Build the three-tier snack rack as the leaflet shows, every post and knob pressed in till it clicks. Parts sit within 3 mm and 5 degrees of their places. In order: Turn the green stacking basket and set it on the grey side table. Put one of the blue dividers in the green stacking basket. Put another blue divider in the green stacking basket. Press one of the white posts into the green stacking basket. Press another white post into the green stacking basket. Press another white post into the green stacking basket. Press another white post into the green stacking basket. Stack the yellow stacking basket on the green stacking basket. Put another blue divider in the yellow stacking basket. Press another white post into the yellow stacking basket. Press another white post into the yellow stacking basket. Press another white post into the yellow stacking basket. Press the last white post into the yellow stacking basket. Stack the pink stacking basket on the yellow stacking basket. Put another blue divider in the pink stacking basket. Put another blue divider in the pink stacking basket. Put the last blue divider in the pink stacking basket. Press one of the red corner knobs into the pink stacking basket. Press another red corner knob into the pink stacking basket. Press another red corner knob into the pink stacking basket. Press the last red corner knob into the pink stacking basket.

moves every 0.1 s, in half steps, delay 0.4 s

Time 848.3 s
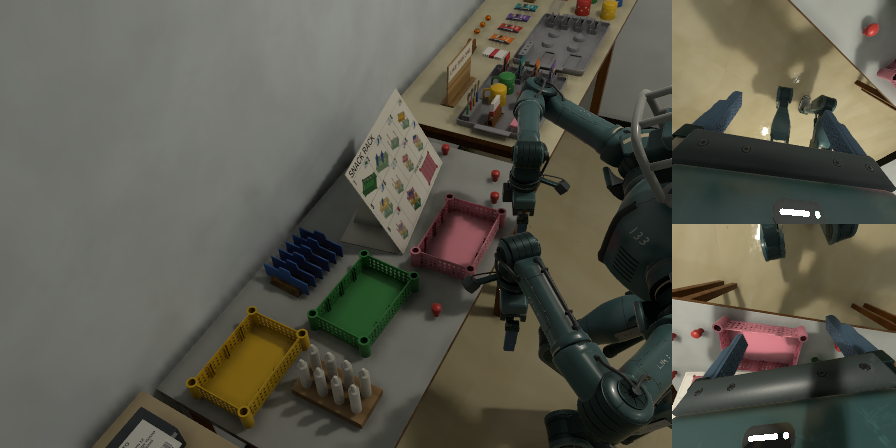C544 R582777517500600499485499401110e605733589 L560765438500600500515500599110e582723367

hold
L498500501
L494500505502502504500
L485500511505502506500
L475498516508504512500
L463496524510508517500
L453492531515510522500e497498504
L444488535517512527500e499496503
L435482541518514534500e496498506
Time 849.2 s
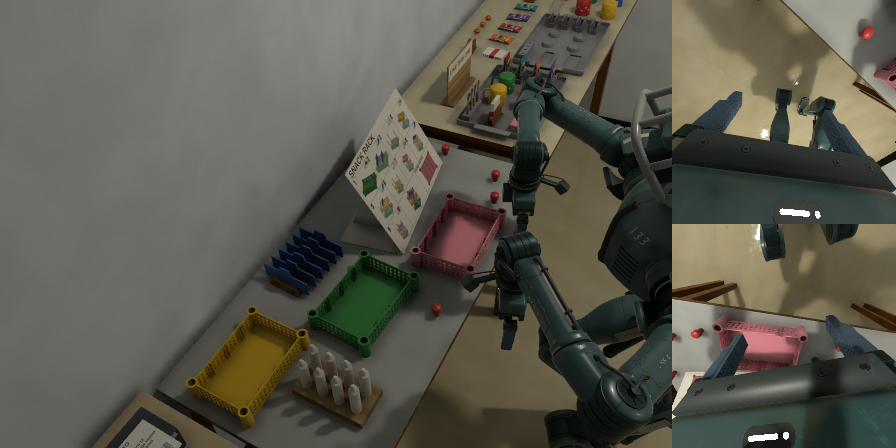C544 R582777517500600499485499401110e605733589 L558765439497600502516498599110e582723367

L426474546518518538500e494500507
L420464551519522544500e494500507
L415452555518524551500e493500508
L415440558517528556500e493502508
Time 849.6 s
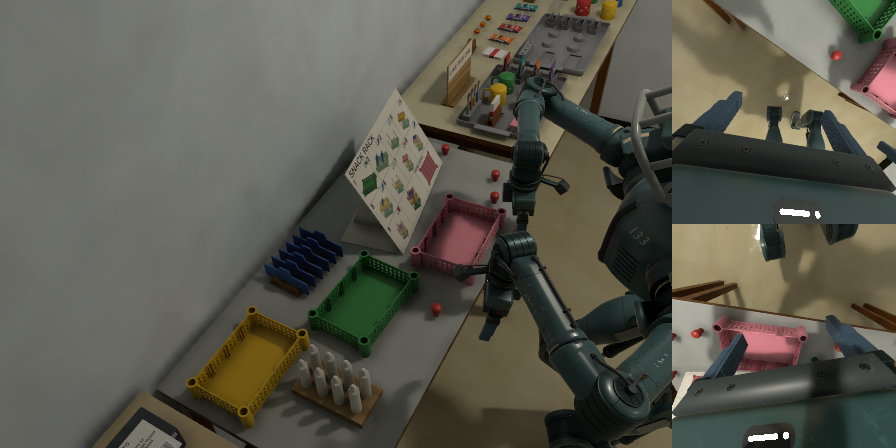C544 R582777517500600499485499401110e605733589 L548763445482597513524492597110e581723368

L418426561516532561500e494500507
L423412563512536567500e493502508
L433400565509538575500e492502511
L448392564504540580500e492502511
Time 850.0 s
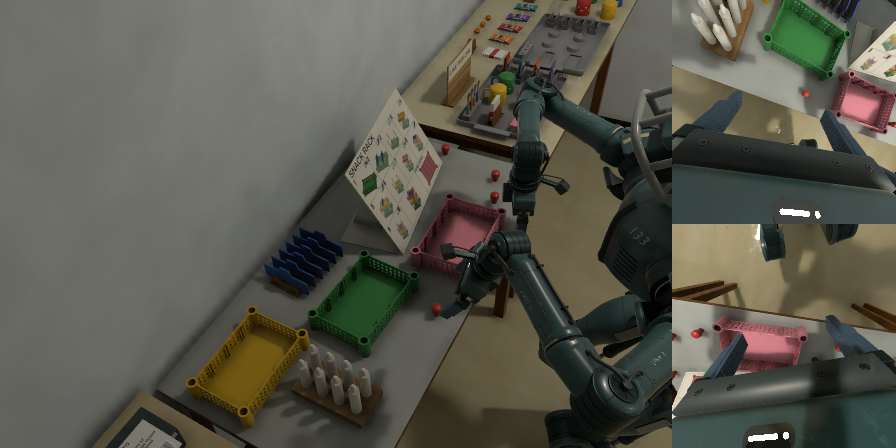C544 R582777517500600499485499401110e605733589 L531755457455584530542490590110e579723370

L466384565498542585500e491504509
L486384564495542588500e490502511
L508390565491542593500e490504511
L530400563485544595500e489504514
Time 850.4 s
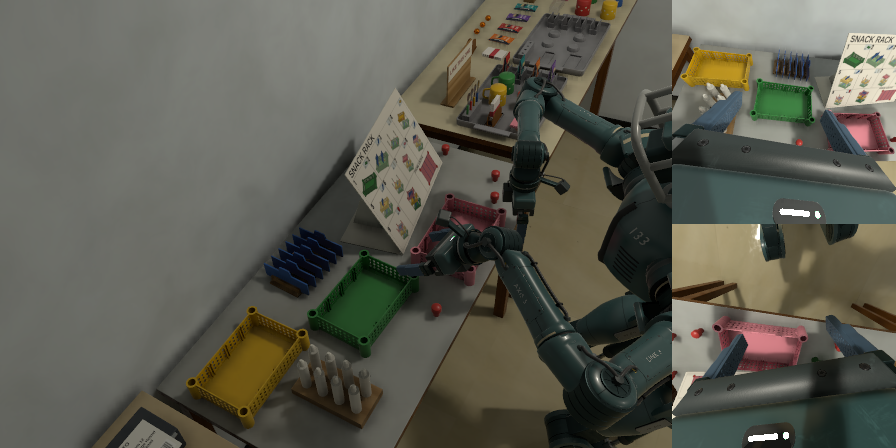C544 R582777517500600499485499401110e605733589 L515737470432552552565509575110e577723372

L551416562482544597500e490506511
L567436557480542598500
L580462553475542598500
L586488546471544598500
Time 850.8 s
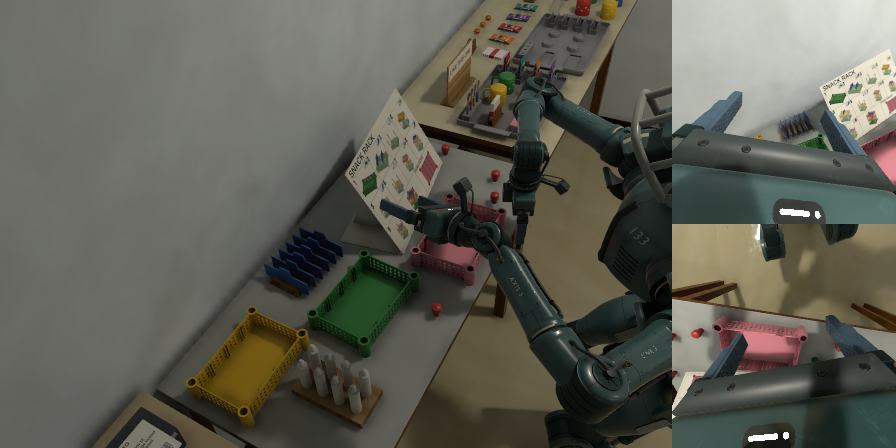C544 R582777517500600499485499401110e605733589 L511713484432508573564556553110e575723375

L589514538469544594500e491504513
L584538529466542593500
L575558518465542590500
L562566504464542583500e492500515
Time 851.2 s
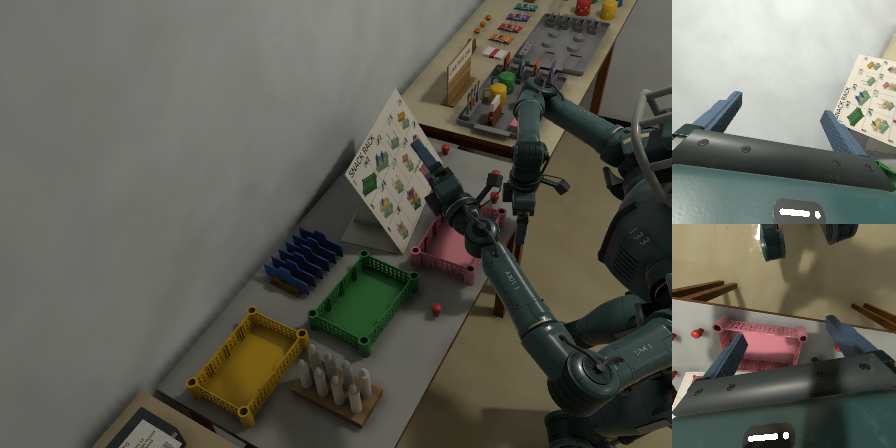C544 R582777517500600499485499401110e605733589 L525698497465482592518595525110e573723378

L547574491461540578500e492500515
L527580478461538572500e495494513
L513580467458534566500e497490512
L499578456457532558500e497490512
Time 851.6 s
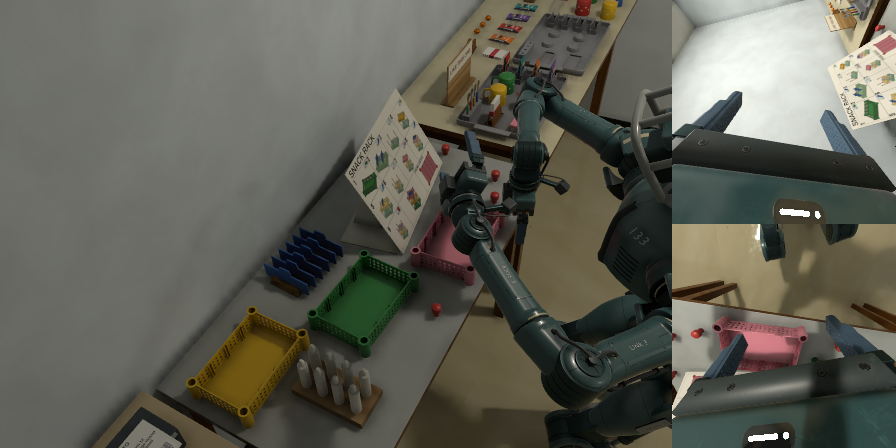C544 R582777517500600499485499401110e605733589 L543705503505496600454588506110e571723382

L487570449456530552500e498488514
L477566442456526547500e496490515
L471558438455522541500e497490512
L468546438456520534500e499490512
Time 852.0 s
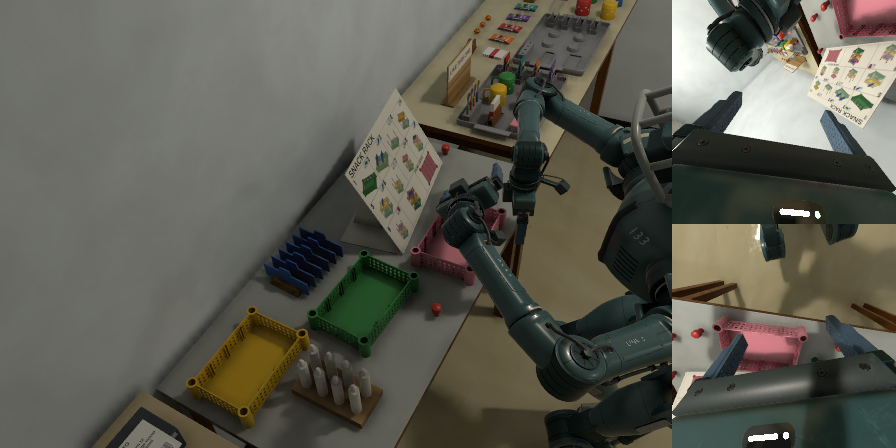C544 R582777517500600499485499401110e605733589 L550722499524534591414551504110e570722384

L468536436460518528500e499490512
L468530438463514524500e500492509
L473522442466512521500e499494507
L475516448470510516500e499494507
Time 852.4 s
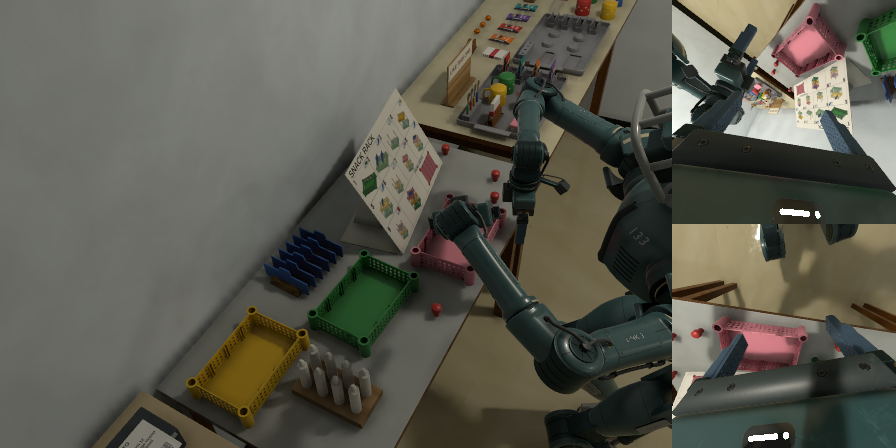C544 R582777517500600499484499401110e605733589 L545737487521569569403520511110e569720387

L479512455475508512500e499494507
L482508462477504508500e499496507
L487502468481502507500e500496504
L492500479487502506500e499498503
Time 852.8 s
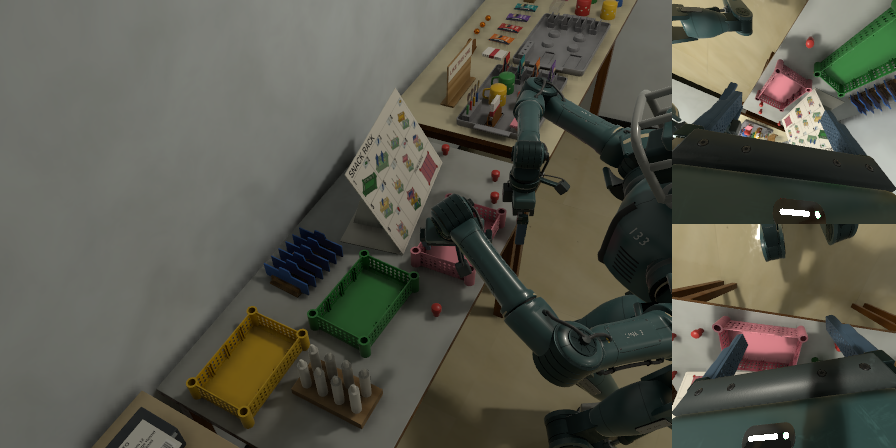C544 R582777517500600499485499401110e605733589 L538744473512589544402505519110e569719389

L495500489495502503500
hold
L499502498
hold
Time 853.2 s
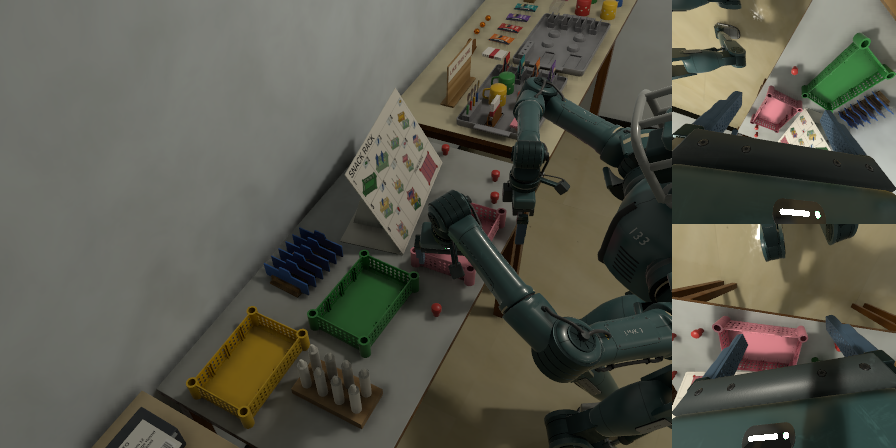C544 R582777517500600499485499401110e605733589 L534745465507596528402501522110e569718390

hold
R503506530
R507512561
R508518583
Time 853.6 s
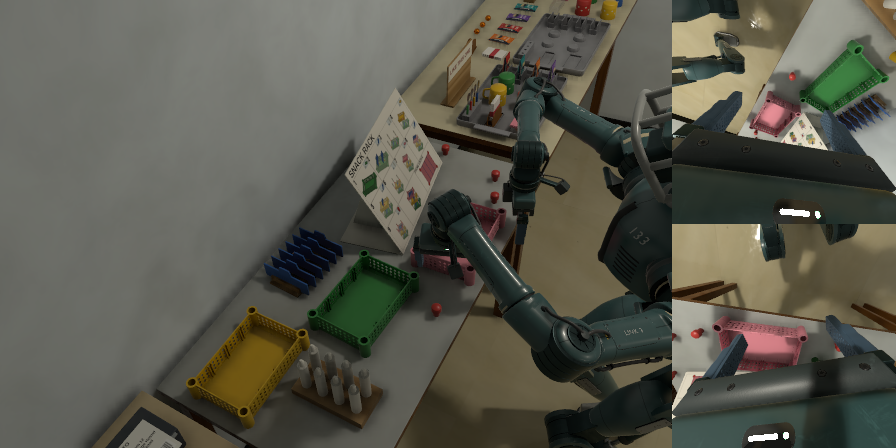C544 R582777517500600499485499401110e605733589 L533745463506596526403500523110e569718390

R508520593
R510522601
R510520601
R508520598
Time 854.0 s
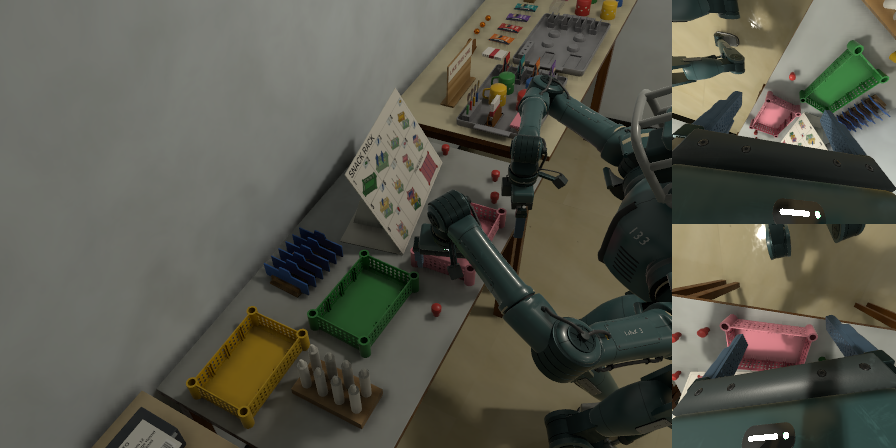C544 R583779526500600499485499401110e610735594 L533746463506596526403500523110e569718390

R508520591
R508516578
R507512563
R502506537
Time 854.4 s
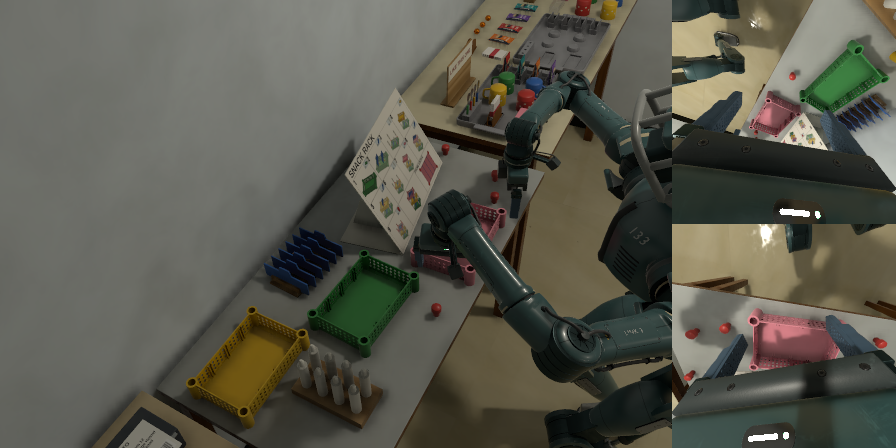C544 R585783548500600499485499401110e631740604 L533745463506596526403500523110e569718390

hold
hold
hold
hold
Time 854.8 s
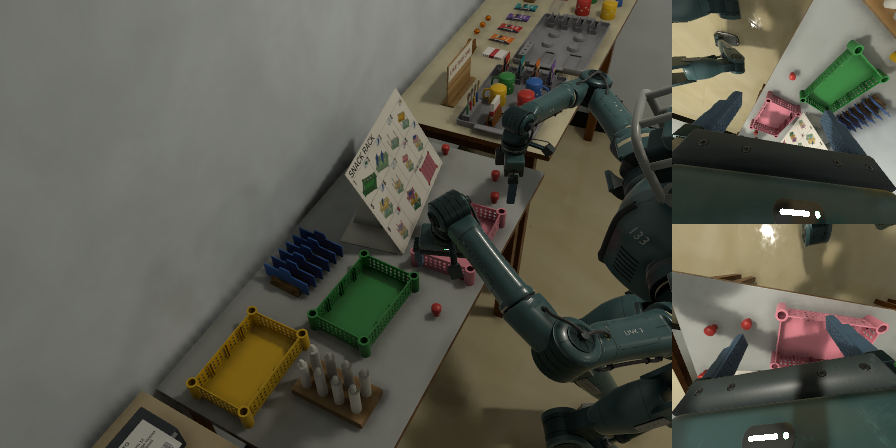C544 R587787564500600499484499401110e647743608 L533745463506596526403500523110e569718390

B503502498
B508507494
B513512490
B518516486
L500500500 B523520482
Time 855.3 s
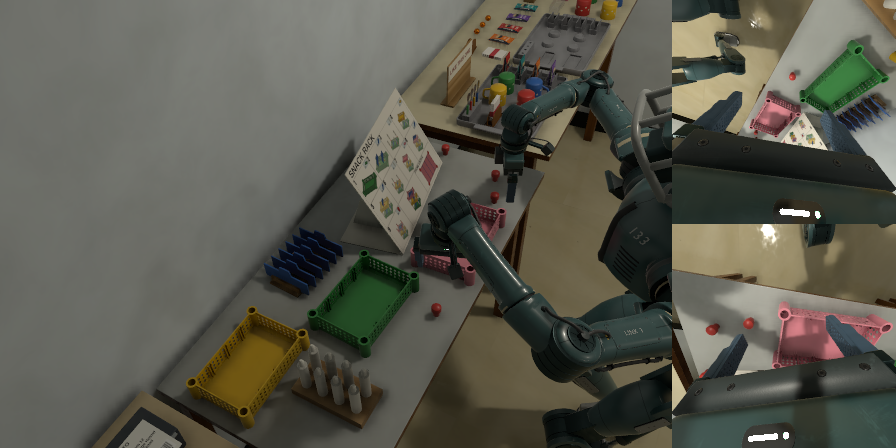C544 R587787564500600499485499401110e648743608 L533746463506596526403500523110e569718390

R500502500 B528523478
B532527475
B536530473
B539532470
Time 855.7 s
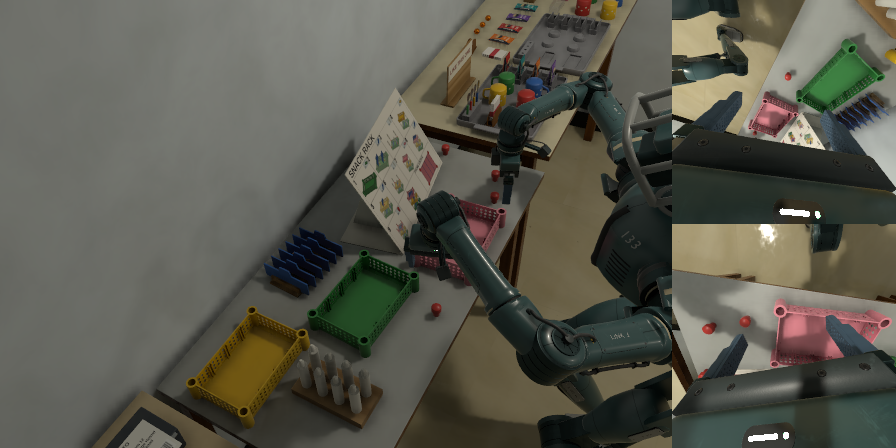C544 R583787562500600499482499402110e646743604 L528745463507596525403500526110e561718389

B541533469
B542535468
B543536467
B543535467
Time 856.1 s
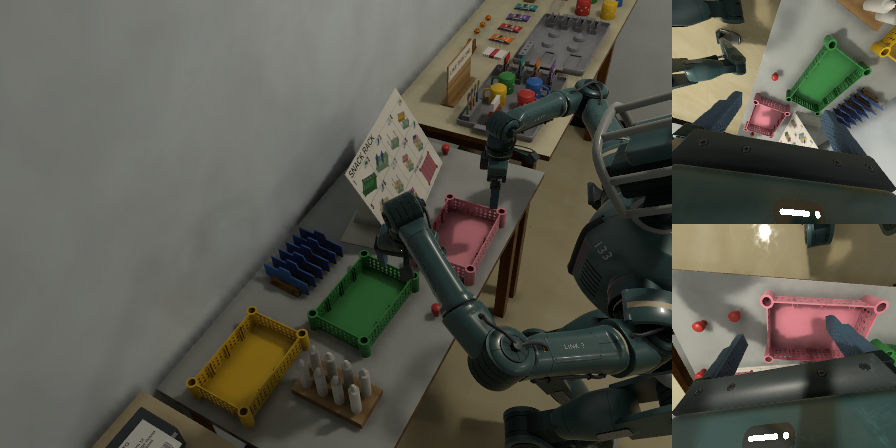C544 R575787559500600499475499403110e640743596 L512745464509596525406500533110e540718387

B543535467
B541534468
B539532470
B536530472
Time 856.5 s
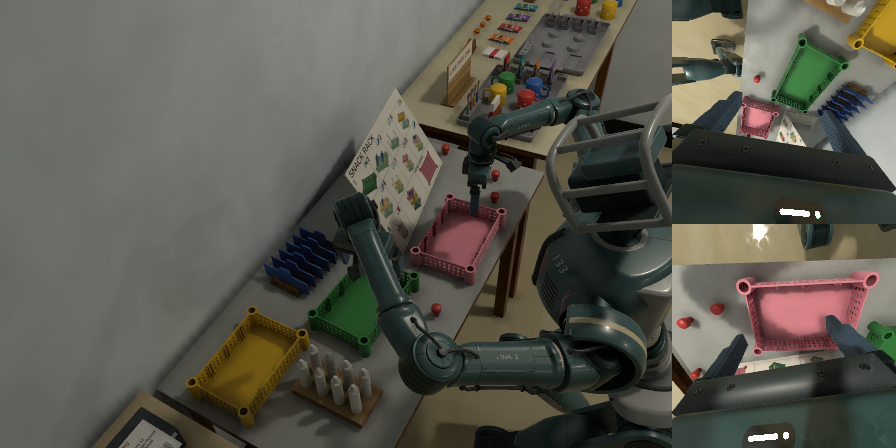C544 R563787555500600499465499406110e632743585 L491745466511596524409500542110e511718387

B533527475
B529524478
B524521481
B519517484
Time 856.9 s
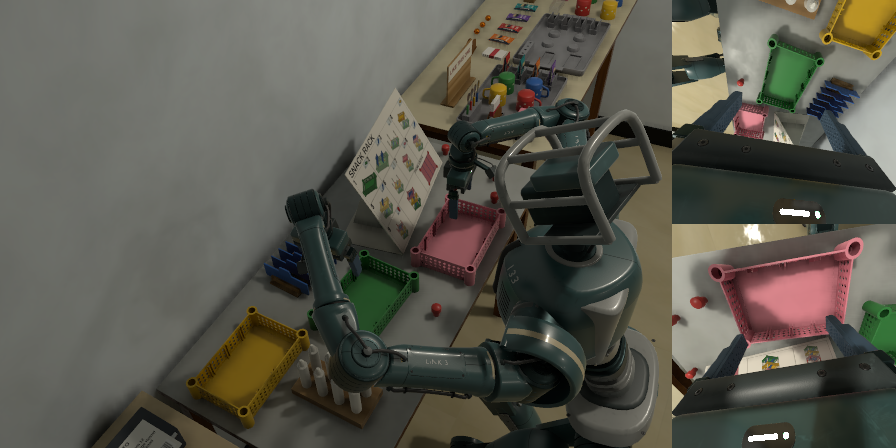C544 R551787552500600499456499410110e622743576 L470746471514596523414500551110e483718391

B514512489
B509508493
hold
hold
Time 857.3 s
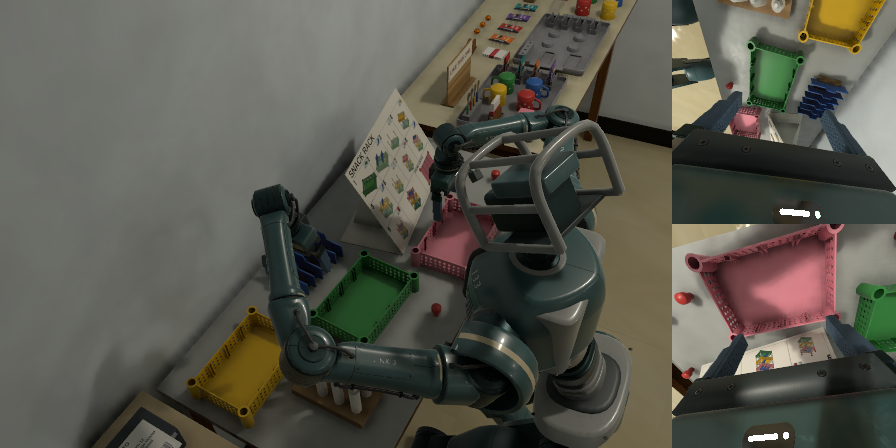C544 R542787551500600499450499413110e615743569 L456746476515596522417500556110e463718395

hold
hold
hold
hold
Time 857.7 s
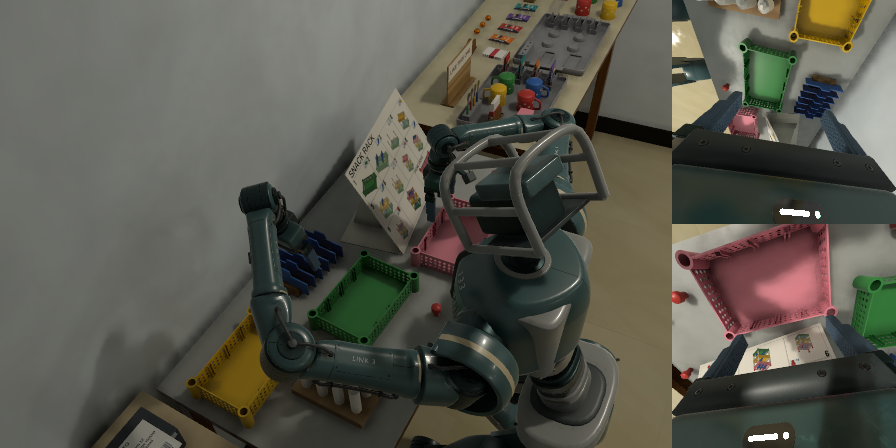C544 R539787550500600499448499415110e612743567 L451746477516596521419500558110e456718396

hold
R481506477499500499460 L488516478
R460510452498502496460 L475532453
R443514435497502494460 L464546435
R437516426497502494460 L460552428
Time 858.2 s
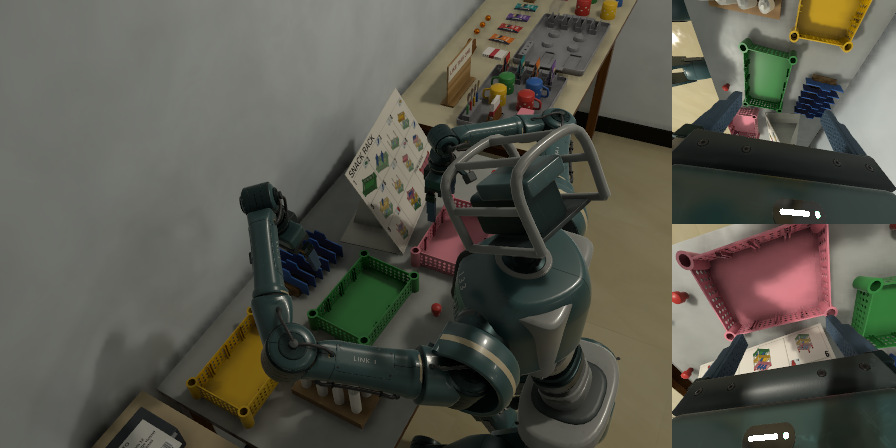C544 R539787550500600499448499415110e613743567 L452745477515596521419500558110e456718396

R434518421495502493460 L458554424
R431518421495502493460e384504497 L457554423
R433518422495502493460e388500487 L460554423
R433518422496502496460 L461554424
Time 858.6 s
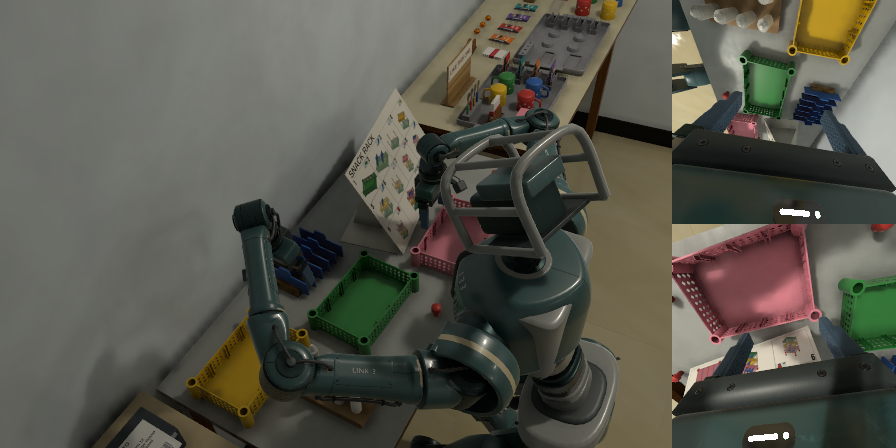C544 R532789542502600498447500415088e600743570 L447751469515596521419500558110e455722388

R433518422496502496500 L460552425
R433518422494500495500 L461550430
R433518420495500493500 L466544439
R433516420497502494500 L475534453e513508471
